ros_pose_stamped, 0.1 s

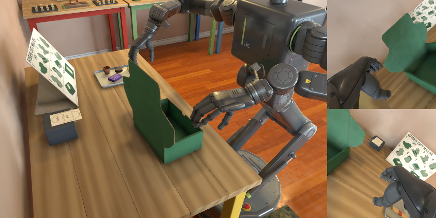R 422 -322 953, -3 10 -99, 100 2 -3, 62, tips 15 8 125, 21 86 125, 4 85 125, -13 86 122, -28 88 109. L 452 247 1010, 37 -14 -92, -86 31 -40, 73, tips 15 -3 124, 21 -91 126, 4 -91 125, -13 -91 122, -27 -92 108. Base. Camera 808 695 1463, -35 -73 -59, -90 44 -1
right_pose: {position: {x: 0.4222, y: -0.3225, z: 0.9532}, orientation: {x: -0.700, y: -0.712, z: -0.025, w: 0.045}}
right_gripper: {position: 0.0620}
right_thumb: {thumb_x: 0.0151, thumb_y: 0.0085, thumb_z: 0.1247}
right_index: {index_x: 0.0211, index_y: 0.0855, index_z: 0.1253}
right_middle: {middle_x: 0.0044, middle_y: 0.0854, middle_z: 0.1254}
right_ring: {ring_x: -0.0128, ring_y: 0.0863, ring_z: 0.1217}
right_little: {little_x: -0.0275, little_y: 0.0882, little_z: 0.1091}
left_pose: {position: {x: 0.4517, y: 0.2466, z: 1.0098}, orientation: {x: -0.561, y: 0.803, z: -0.168, w: 0.114}}
left_gripper: {position: 0.0730}
left_thumb: {thumb_x: 0.0152, thumb_y: -0.0028, thumb_z: 0.1242}
left_index: {index_x: 0.0211, index_y: -0.0908, index_z: 0.1256}
left_middle: {middle_x: 0.0041, middle_y: -0.0907, middle_z: 0.1254}
left_ring: {ring_x: -0.0126, ring_y: -0.0912, ring_z: 0.1215}
left_little: {little_x: -0.0273, little_y: -0.0916, little_z: 0.1083}
base: {forward: 0.0000, left: 0.0000, turn_left: 0.000}

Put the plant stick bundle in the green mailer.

right_pose: {position: {x: 0.4264, y: -0.3259, z: 0.9501}, orientation: {x: -0.700, y: -0.712, z: -0.025, w: 0.049}}
right_gripper: {position: 0.0624}
right_thumb: {thumb_x: 0.0152, thumb_y: 0.0082, thumb_z: 0.1247}
right_index: {index_x: 0.0211, index_y: 0.0859, index_z: 0.1253}
right_middle: {middle_x: 0.0044, middle_y: 0.0859, middle_z: 0.1254}
right_ring: {ring_x: -0.0128, ring_y: 0.0861, ring_z: 0.1217}
left_pose: {position: {x: 0.4563, y: 0.2428, z: 1.0089}, orientation: {x: -0.561, y: 0.803, z: -0.165, w: 0.113}}
left_gripper: {position: 0.0727}
left_thumb: {thumb_x: 0.0152, thumb_y: -0.0032, thumb_z: 0.1243}
left_index: {index_x: 0.0211, index_y: -0.0910, index_z: 0.1256}
left_middle: {middle_x: 0.0041, middle_y: -0.0902, middle_z: 0.1253}
left_ring: {ring_x: -0.0126, ring_y: -0.0913, ring_z: 0.1214}
left_little: {little_x: -0.0275, little_y: -0.0923, little_z: 0.1082}
base: {forward: 0.0240, left: -0.0175, turn_left: -0.002}
